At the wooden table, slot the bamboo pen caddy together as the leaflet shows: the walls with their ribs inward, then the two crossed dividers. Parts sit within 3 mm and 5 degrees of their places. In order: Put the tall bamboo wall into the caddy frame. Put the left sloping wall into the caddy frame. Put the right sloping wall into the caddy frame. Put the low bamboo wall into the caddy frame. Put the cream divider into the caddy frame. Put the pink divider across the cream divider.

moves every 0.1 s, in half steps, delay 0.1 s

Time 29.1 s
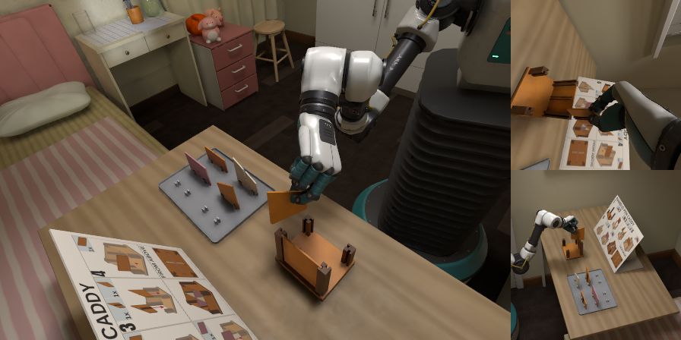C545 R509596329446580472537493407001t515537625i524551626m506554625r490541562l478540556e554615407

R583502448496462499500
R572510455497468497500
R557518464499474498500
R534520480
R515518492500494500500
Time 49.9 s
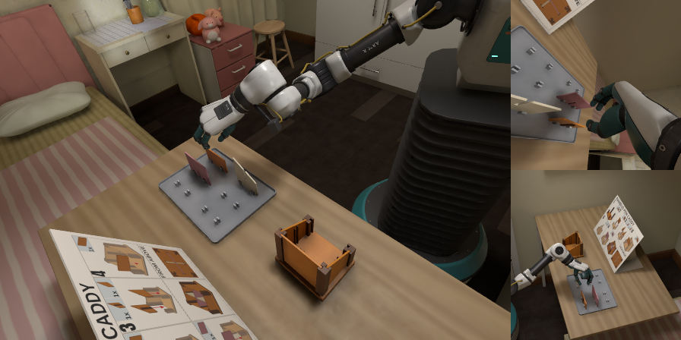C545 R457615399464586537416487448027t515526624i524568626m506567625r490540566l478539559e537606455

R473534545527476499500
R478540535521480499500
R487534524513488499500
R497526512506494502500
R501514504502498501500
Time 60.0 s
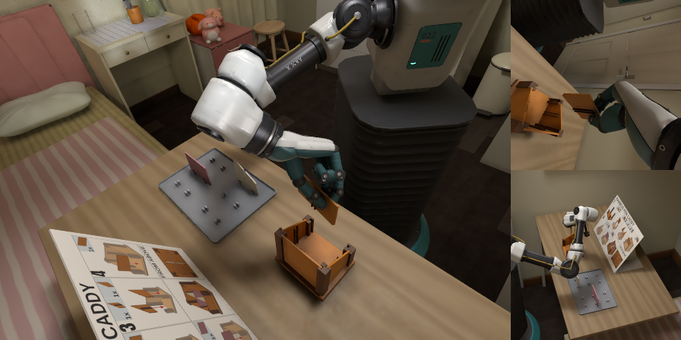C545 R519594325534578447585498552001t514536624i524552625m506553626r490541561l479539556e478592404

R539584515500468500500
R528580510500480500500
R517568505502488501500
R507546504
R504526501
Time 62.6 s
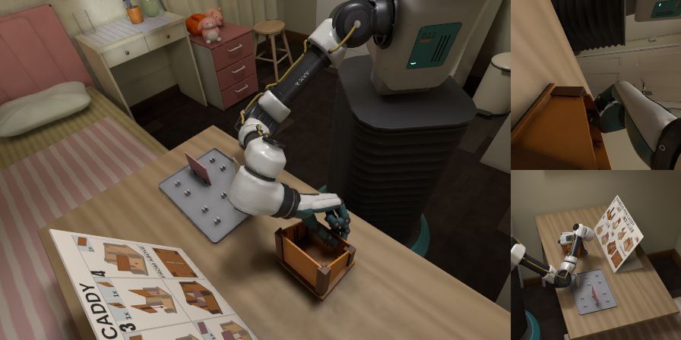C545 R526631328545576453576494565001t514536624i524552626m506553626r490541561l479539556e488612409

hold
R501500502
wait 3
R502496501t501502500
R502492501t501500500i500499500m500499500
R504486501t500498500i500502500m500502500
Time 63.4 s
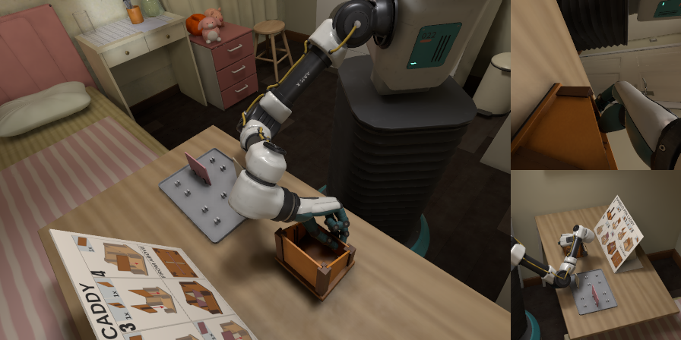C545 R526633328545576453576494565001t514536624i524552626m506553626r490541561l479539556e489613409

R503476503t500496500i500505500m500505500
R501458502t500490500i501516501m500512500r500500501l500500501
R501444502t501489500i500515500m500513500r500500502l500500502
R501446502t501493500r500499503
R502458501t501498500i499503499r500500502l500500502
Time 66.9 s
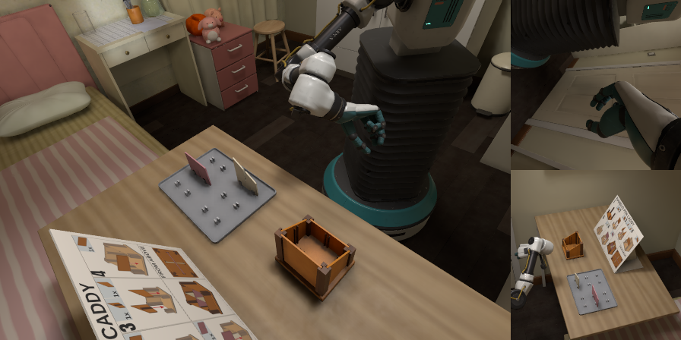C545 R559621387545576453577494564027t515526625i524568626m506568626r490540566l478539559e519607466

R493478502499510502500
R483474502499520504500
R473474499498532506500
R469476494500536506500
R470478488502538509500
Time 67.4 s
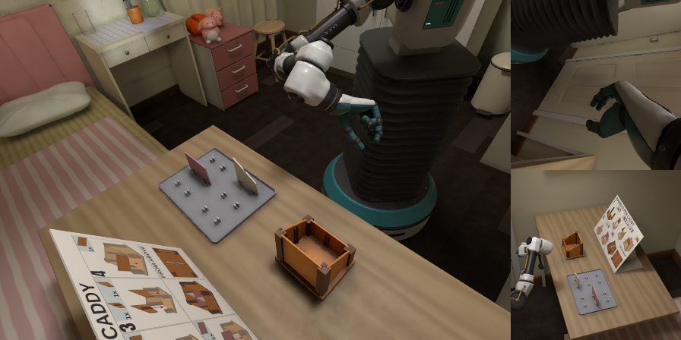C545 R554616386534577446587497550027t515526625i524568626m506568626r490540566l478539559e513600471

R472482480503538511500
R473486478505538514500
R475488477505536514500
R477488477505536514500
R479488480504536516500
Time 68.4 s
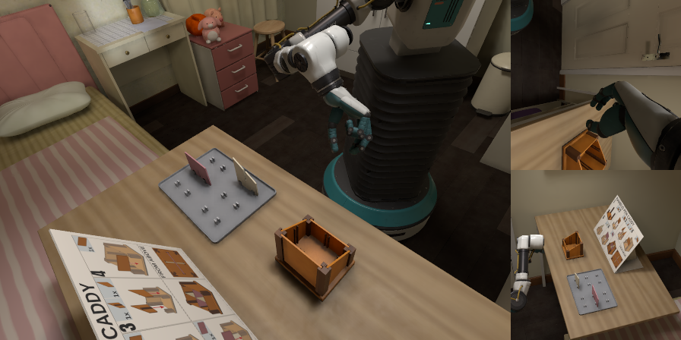C545 R538612376478581446598518487027t515526625i524568626m506568626r490540566l478539559e511598473

R479492494494538513500
R476494496494538513500
R475494500493538511500
R475494501491538510500
R470494504491538510500
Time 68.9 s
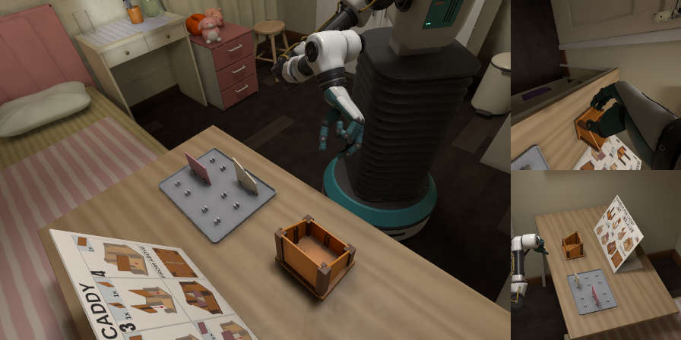C545 R531611375454576454586525455027t515526625i524568626m506568626r490540566l478539559e517606471

R468494504492538508500
R467494506492538506500
R467496508492538506500
R462496508490538506500
R460496510490538506500
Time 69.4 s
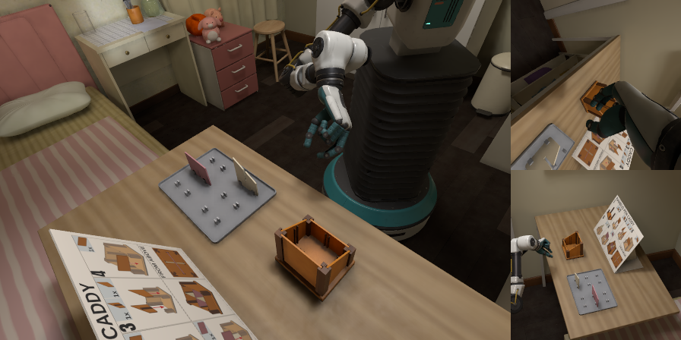C545 R521610377436570468564525427027t515526625i524568626m506568626r490540566l478539559e522614471

R460496510491538504500
R460496510491538504500
R458498509489540503500
R458498511488540505500
R458500511490538506500
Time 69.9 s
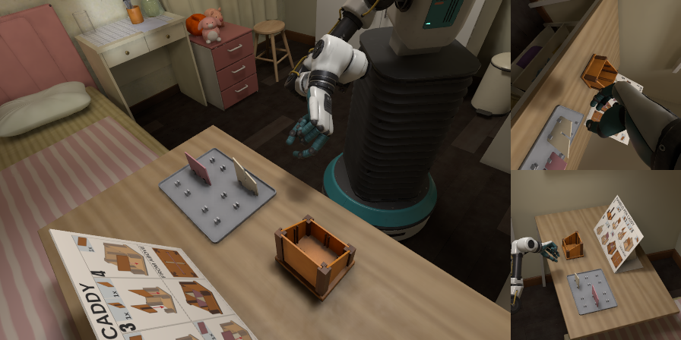C545 R509610380426566486535519408027t515526625i524568626m506568626r490540566l478539559e527618470

R458500509491538504500
R459500507491538504500
R459502507492538506500
R459502505492538506500
R462502504492538506500
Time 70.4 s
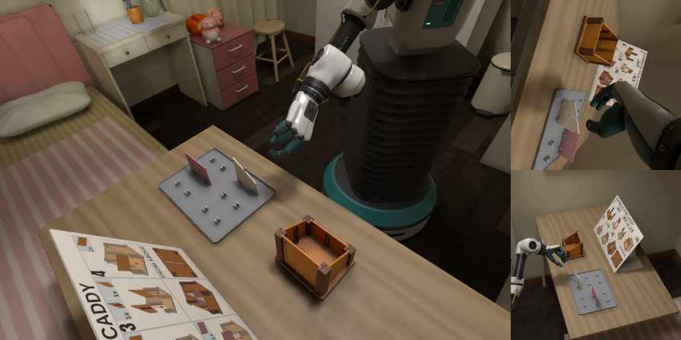C545 R498611382423563506501512401027t515526625i524568626m506568626r490540566l478539559e533622466

R462502502494540507500
R465502501494540507500
R465504499496538507500
R465504499496538507500
R465504499496538505500
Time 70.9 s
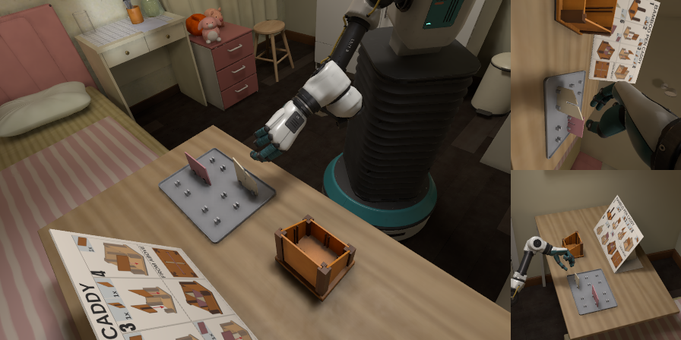C545 R488613383426560530467506406027t515526625i524568626m506568626r490540566l478539559e540624457

R463504498496540505500
R464506496498538506500
R464508496498538506500
R468510497498534506500
R471512498498530506500
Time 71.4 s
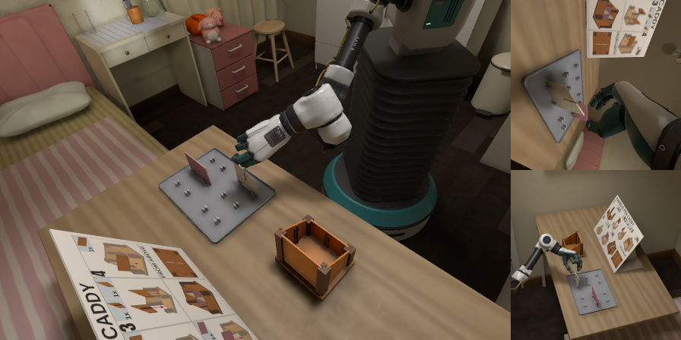C545 R478615383438558553436502423027t515526625i524568626m506568626r490540566l478539559e544619445

R482514499499520504500
R489512501499512502500
R497508503
R499500502498502501500
hold
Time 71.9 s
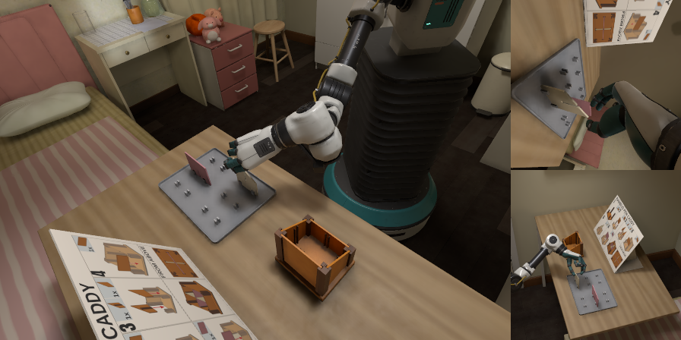C545 R475619383445557560427500432027t515526625i524568626m506568626r490540566l478539559e545615440

hold
hold
R501510504t500506500i500494500m500494500
R498526506502500501500
R498536506t500506500i500494500m500494500
R501534502t500505500i500494500m500494500
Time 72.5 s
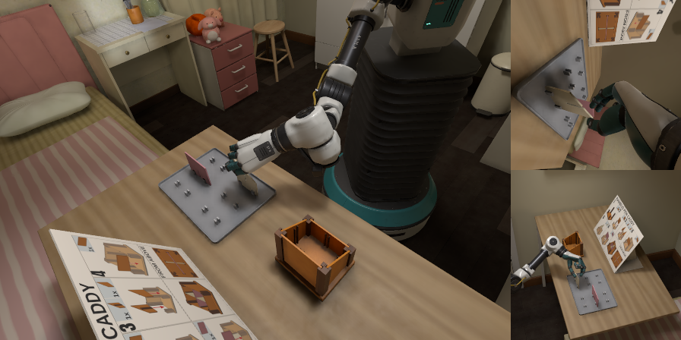C545 R474623383444557561426500432017t515530625i524563626m506563626r490540566l478539559e545616441

R501528502t500505500i500494500m500494500
R501518502t500505500i500494500m500494500
R501508502t500506499i500493499m500494499
R503504503t500506500i500493500m500494500
Rt500505500m500495500
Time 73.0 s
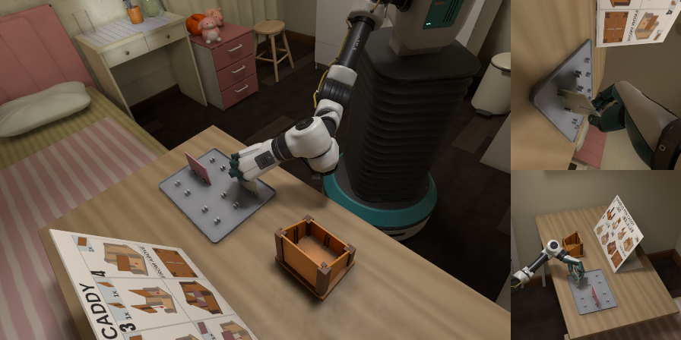C545 R474629383444557561426500432002t515537625i524554626m506555626r490540566l478539559e546618442

Rt500504499i499498499m500499499r500500499
Rt501504498r500500498l501500498
Rr500500497
R502490501l500500498
R502482501
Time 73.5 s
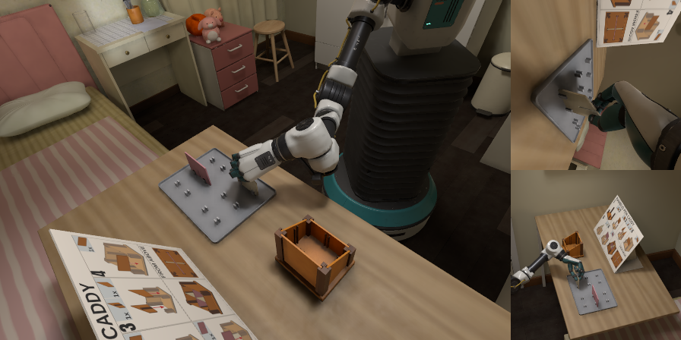C545 R474629383444557561426500432001t515538624i524554626m506554625r490540564l479539557e546618443

R502470501r500501498l500501499
R501460502
R501454502
R501456502
R501466502
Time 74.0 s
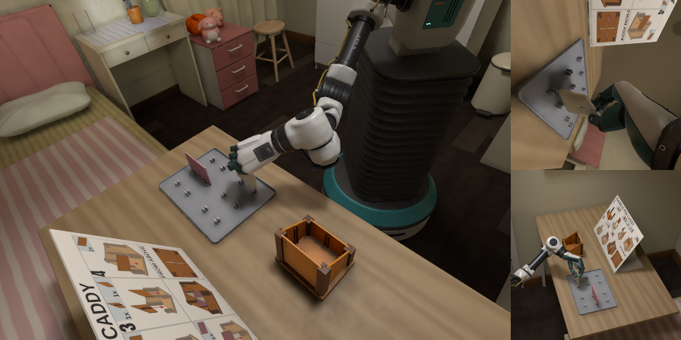C545 R474622383444557561426500432001t515538624i524554626m506554625r490541562l479540556e545617441

R502476501
R502486501
hold
R503496503
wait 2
R504482499500498500500
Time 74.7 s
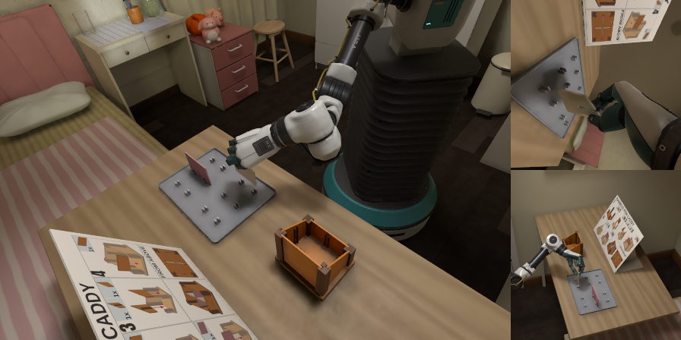C545 R474618383444557561426500432001t515538624i524554626m506554625r490541562l479540556e545615440

R508466494500494500500
R518448480498482499500
R528442466500472500500
R534446458500464500500
R537454456498462501500
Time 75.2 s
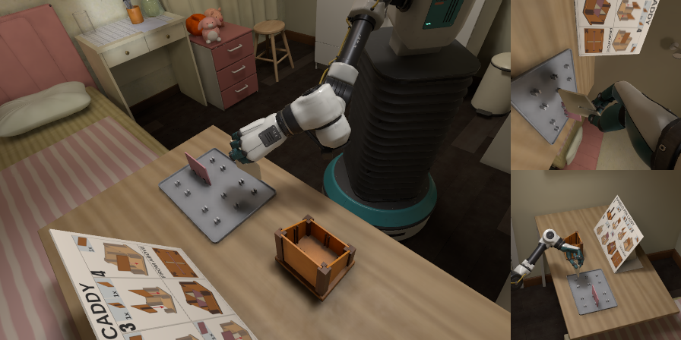C545 R478608378436557552437500423001t515538624i524554626m506554625r490541562l479540556e546614438

R537464454498462501500
R535468454500462500500t502503499
R535472454500462500500
R535474456498462499500
R535476456498462499500
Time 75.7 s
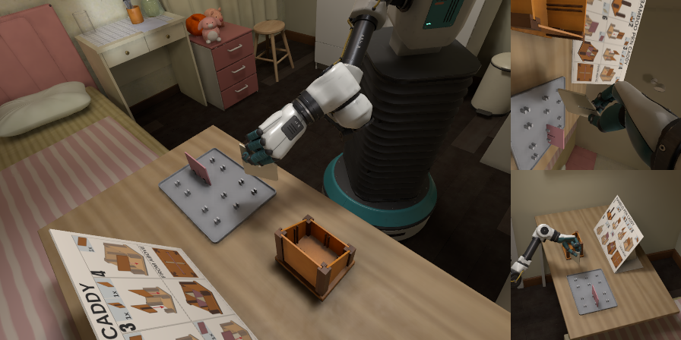C545 R486601364423557527466500406001t515538624i524554626m506554625r490541562l479540556e549614436

R532478457498462499500
R533480455498462499500
R533482455498462499500
R535482456498462499500
R535484456498460499500
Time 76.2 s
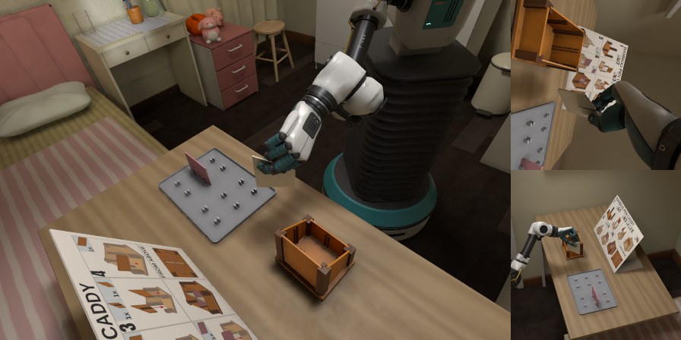C545 R494597351418558500499499400001t516538624i524554626m506554625r490541562l479540556e551614435

R533486455498462499500
R531488455500462500500
R531490455500462500500
R531490455498460499500
R530492456498460499500
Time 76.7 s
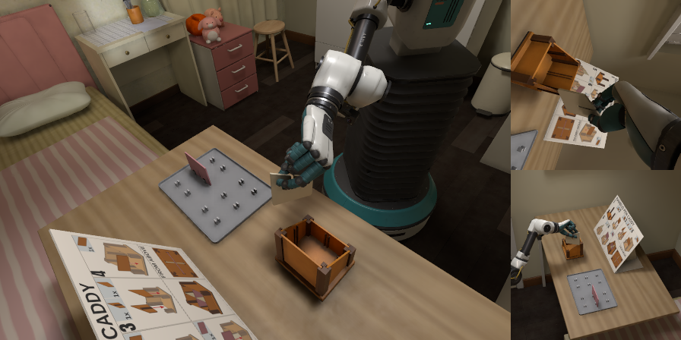C545 R502594338423558473533499405001t516538624i524554626m506554625r490541562l479540556e551612433

R530494456498462499500
R530498456498462499500
R528504458498464499500
R524510465498470499500
R520516472498476499500
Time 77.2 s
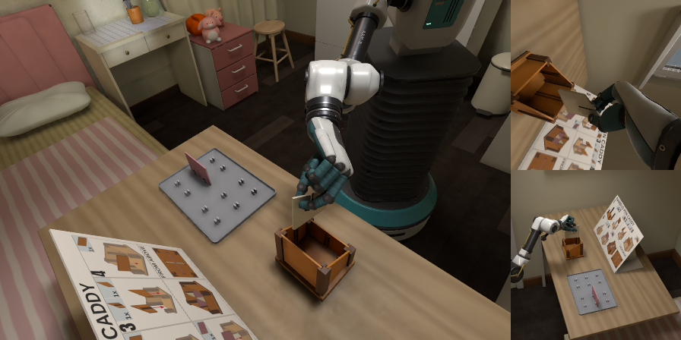C545 R510595325436557449561498421001t516538624i524554626m506554625r490541562l479540556e549608430

R513520483500484500500
R506516493
R504508501
hold
hold
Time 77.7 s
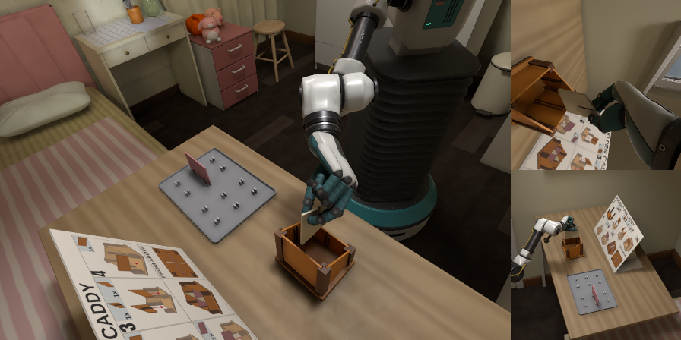C545 R512600322441557443568497427001t516538624i524554626m506554625r490541562l479540556e549607430

hold
R502498501500498500500
R502500499500496500500
R501502498501496498500
R502502501
R502504501500498500500
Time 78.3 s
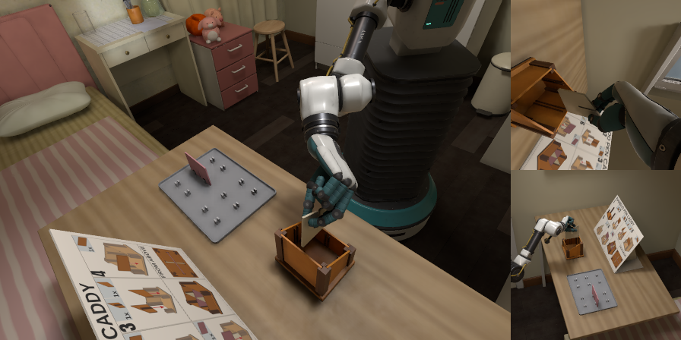C545 R512601321443558442570497429001t516538624i524554626m506554625r490541562l479540556e548607430

R501508502
R501514502
R501516502
hold
R503500503
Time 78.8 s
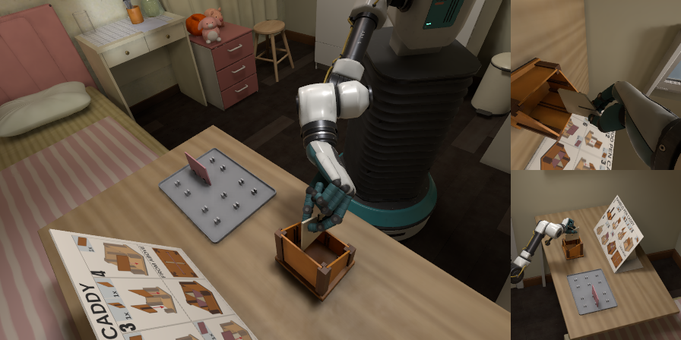C545 R512605321443558441570497429001t516538624i524554626m506554625r490541562l479540556e548608431

R503496503
Rt500503499
hold
R502506501
R501526498
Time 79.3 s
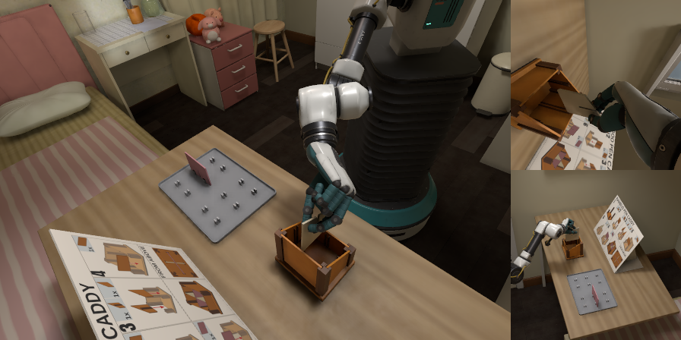C545 R512605321443558441570497429001t515538624i524554626m506554625r490541562l479540556e548608432

R500538500501502498500
R502534501
R501520502498500499500
R501512502
R501510502
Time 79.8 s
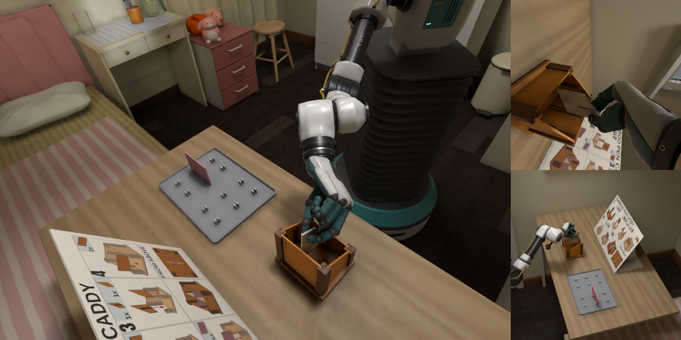C545 R512613321443558442570496429001t515538624i524554626m506554625r490541562l479540556e549611433

R504512501
R504512501
hold
hold
hold
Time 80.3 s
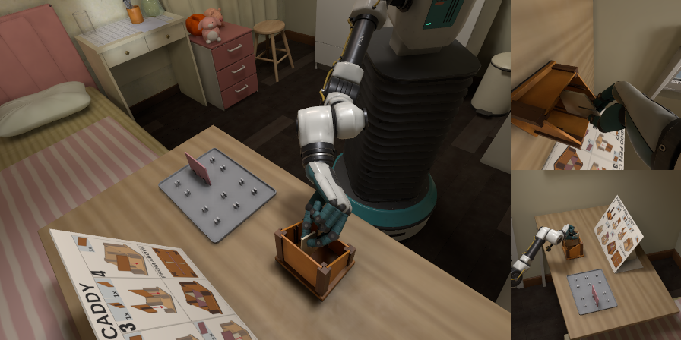C545 R512616320443558442570496429001t515538624i524554626m506554625r490541562l479540556e549612434

R503516505
R503536505498502501500
R503544505
R501534502
R501524502
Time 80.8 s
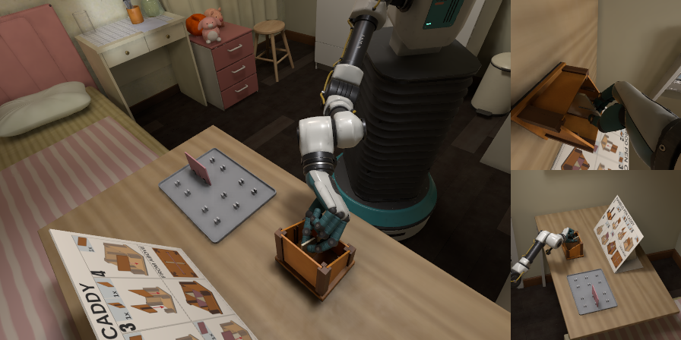C545 R512623321443557441569496428001t515538624i524554626m506554625r490541562l479540556e550615436

R501514502
hold
R502498501
hold
hold
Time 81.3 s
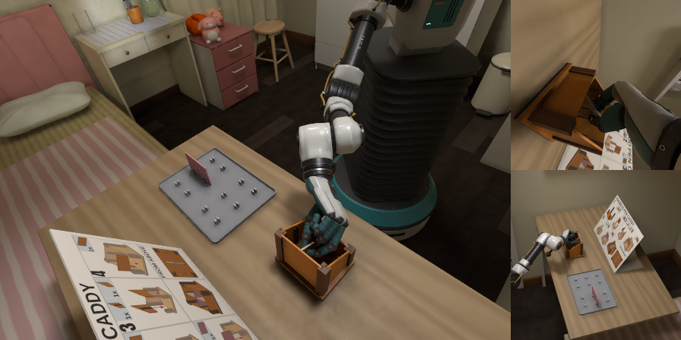C545 R512626321443557441569496428001t515538624i524554626m506554625r490541562l479540556e550616437

R501496502
Rt501501500i500499500m500499500
R501494502t501500500i500500501m500499500
R501488502t500498500i500502500m500502500
R501480502t500496500i500505500m500505500
R499460504t500489500i500512500m500512500r500500501l500500501
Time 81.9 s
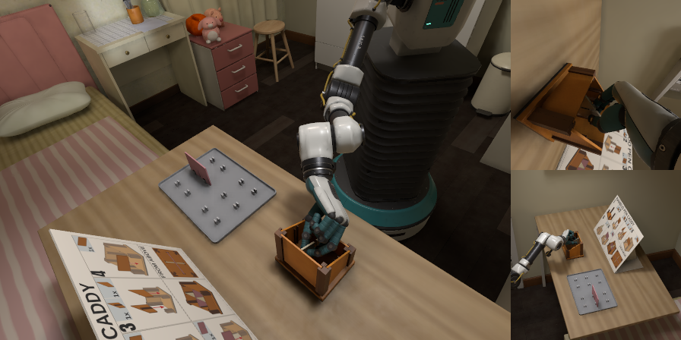C545 R512626321443557441569496428004t515536624i524554626m506555625r490541562l479540556e550616437

R496436507501504498500i500513500m500512500r500500502l500500502
R484430522500512494500i500509499l500499503
R464444542501522488500r500500502
R447464558501532482500r500500502
R441474563501534480500
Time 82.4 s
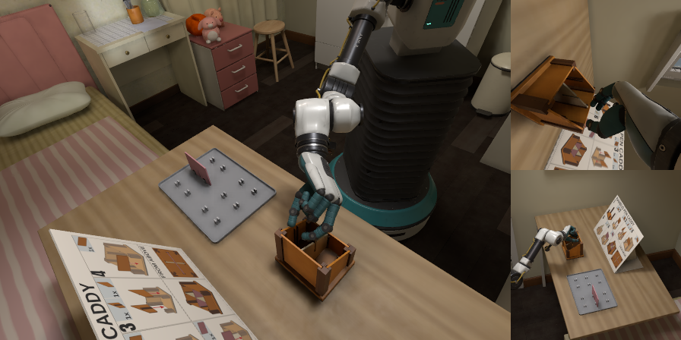C545 R506613327440561448561492421027t515526624i524568625m506568625r490541564l478539559e546613437

R441480565501536482500r500499501
R441482563501536482500r500499501
R441486563501536482500
R441488563501534482500
R441490563501534482500
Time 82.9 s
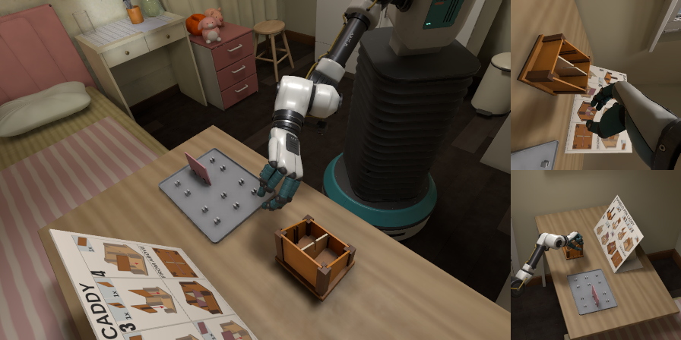C545 R490610343439572468532485406027t515525624i524568625m506568625r490540566l478539559e535613447

R441490563501536482500
R440492562501536482500
R440492562501536482500
R440494562501534482500
R439494564501534482500
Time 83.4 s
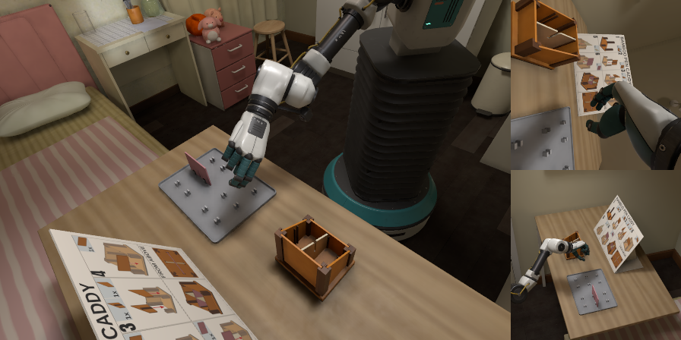C545 R475609360445582486498483402027t515525624i524568625m506568625r490540566l478539559e524608457

R439496564501536482500
R441496565501536482500
R441498563501534482500
R439500564501534482500
R437502564501536482500
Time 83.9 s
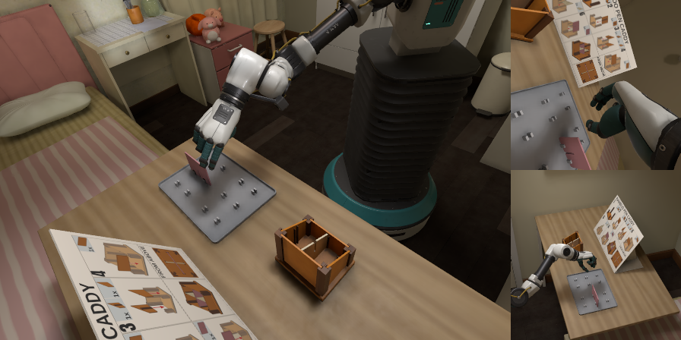C545 R459610376458591502466486407027t515525624i524568625m506568625r490540566l478539559e514599467

R439502564501536482500
R439504564501534482500
R439508566501534482500
R441514563501532482500
R447520558500530484500
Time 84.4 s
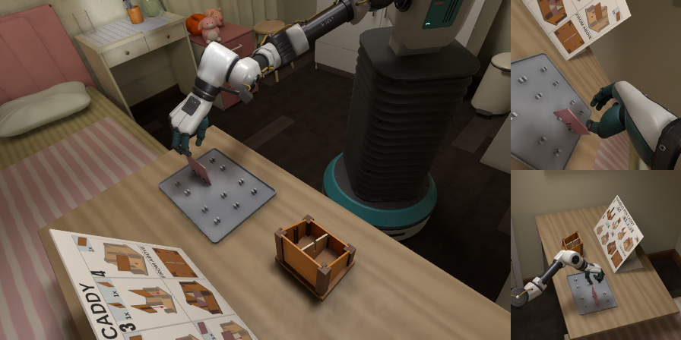C545 R443613393476596513437495422027t515525624i524568625m506568625r490540566l478539559e508590473

R461522543499524489500
R478520529500514494500
R492514514501506498500
R500504508
R503498503
